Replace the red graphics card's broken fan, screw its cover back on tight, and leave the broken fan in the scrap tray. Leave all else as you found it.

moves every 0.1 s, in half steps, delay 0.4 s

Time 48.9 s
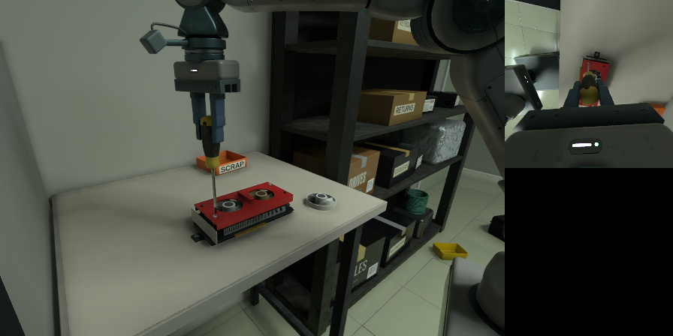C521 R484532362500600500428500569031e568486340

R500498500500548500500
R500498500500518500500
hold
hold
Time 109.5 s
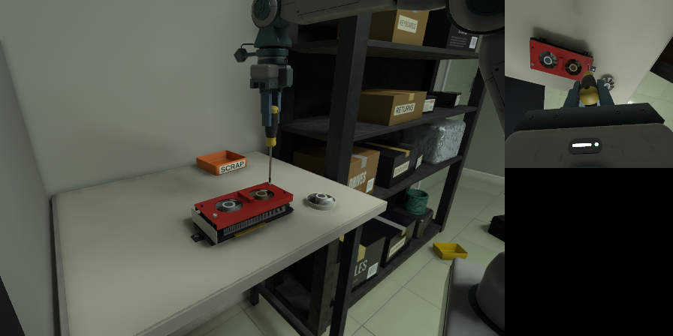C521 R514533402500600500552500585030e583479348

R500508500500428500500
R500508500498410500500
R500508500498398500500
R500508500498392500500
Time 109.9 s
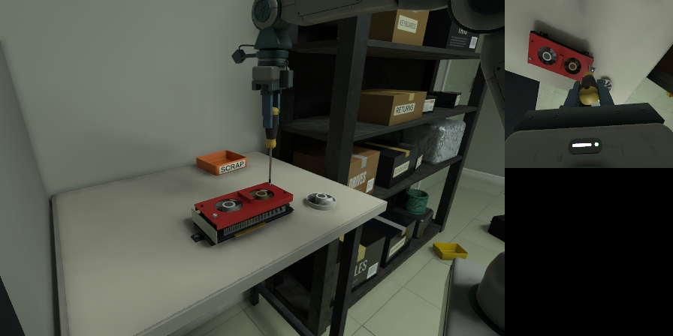C521 R514534402500600500539500592030e584479349

R500508500500388500500
R500508500500388498500
R500508502500388498500
R502508502498388500500
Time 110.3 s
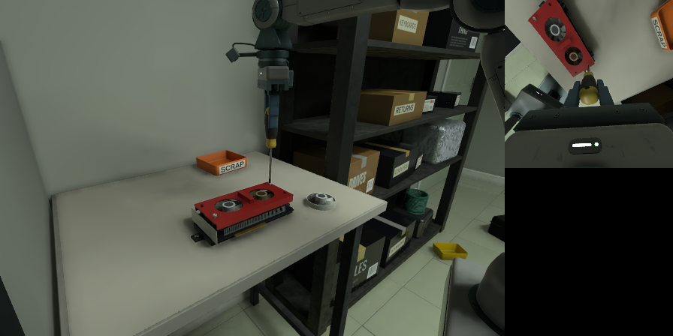C521 R514534402499600500475500597030e585479350

R502508502498388500500
R500508502500390500500
R500508502500390498500
R500508502500388500500
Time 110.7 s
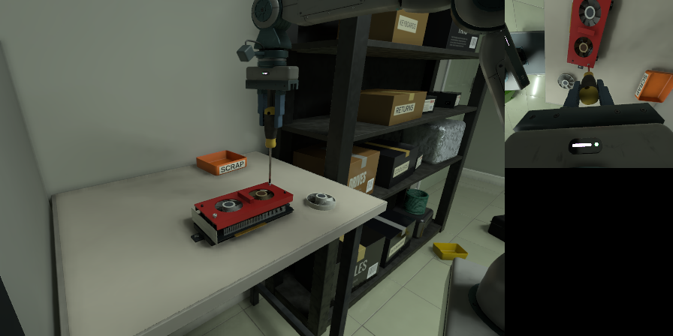C521 R514534401500600500413500549030e586479352

R500508502500388500500
R500508502500388500500
R500508502500388500500
R500508502500388500500
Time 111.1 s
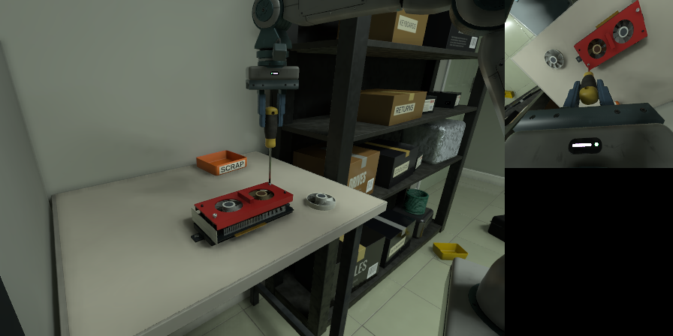C521 R514534401499600499404499473030e588479354

R500508502500390500500
R500508502500390500500
R500508502500388502500
R500508502500388502500
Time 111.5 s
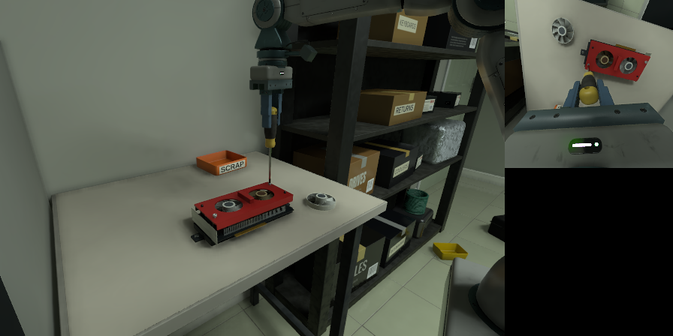C521 R514534401500600499444499417030e589479357

R498508502500388500500
R498508500500388500500
R500508500500388500500
R500508502498390502500
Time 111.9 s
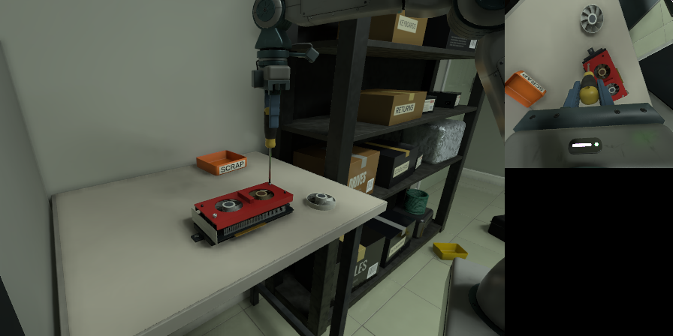C521 R514534401500600500529500404030e591479359

R500508502498390500500
R500508500498388500500
R500508500500388500500
R500508500498388500500
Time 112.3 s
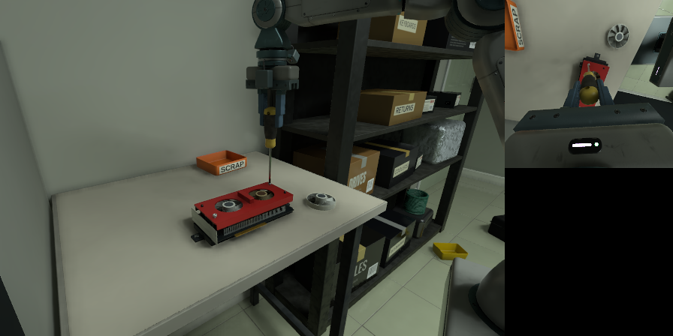C521 R514534401500600500588500453030e592479361

R500508502498390500500
R500508502498402500500
R500508500498416500500
R500508500500438500500
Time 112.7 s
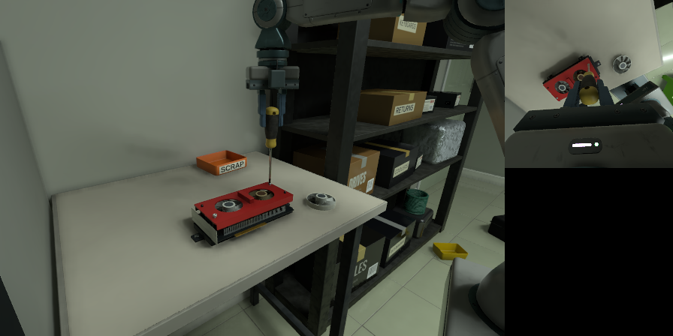C521 R514534401500600500595500530030e593480364

R500510500500456498500e512508529
R502508500500472498500e515512540
Re512510529
R502508502
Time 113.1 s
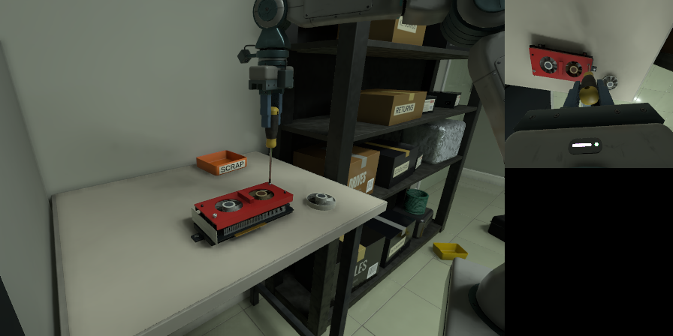C521 R514534402500600500557500582030e595480366

hold
hold
R502502502
R500492502500504500500
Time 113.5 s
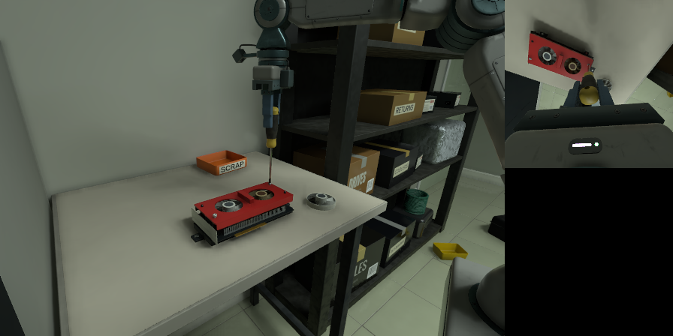C521 R514534402499600500543500590030e597482372

R500488500500514498500
R500488500500526500500
R498494500500542500500
R500496500502562500500
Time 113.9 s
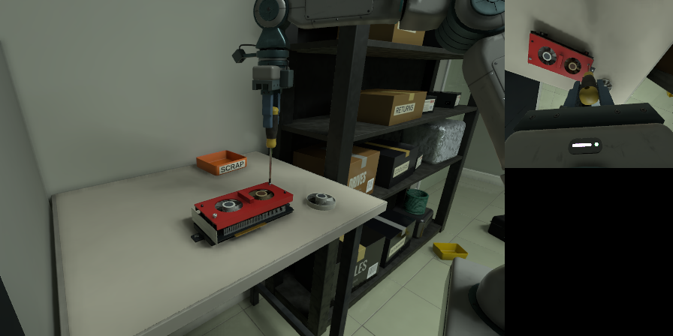C521 R514534402500600500543500590030e597482372

R500498500502582498500
R500500498502598498500
R500500500500608500500
R500498500502612500500
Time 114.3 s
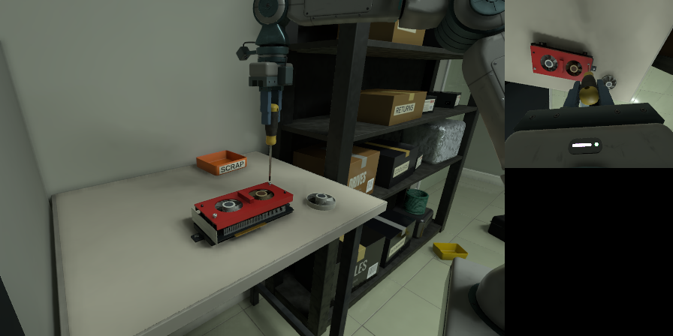C521 R514532402500600500564500577030e596482371

R502498500502612500500
R500500500502612498500
R500500500500612498500
R500498500500612500500
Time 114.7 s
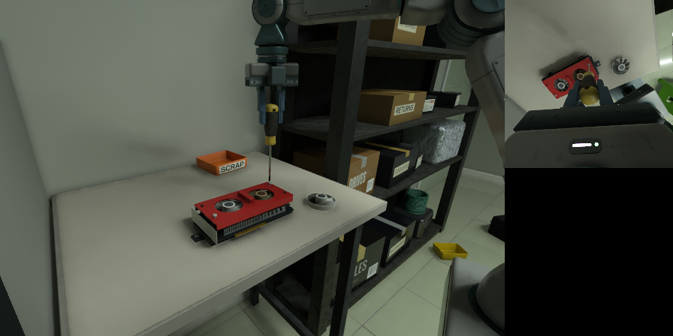C521 R514532402500600500599500516030e594481368

R502498500502612500500
R502498500502612498500
R500500500502612498500
R500500500502612500500
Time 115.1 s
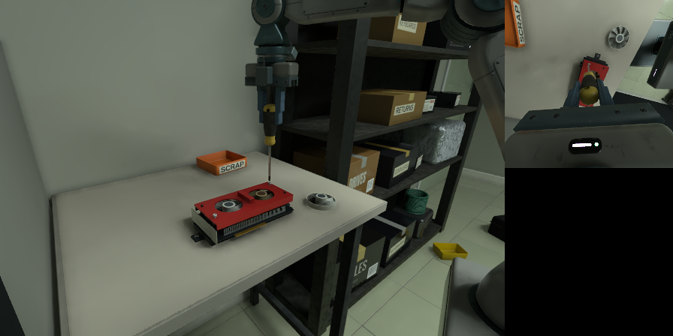C521 R514532402500600500580500440030e593480364

R500500500502612500500
R500498500500612500500
R500498500500612500500
R500498500502612500500
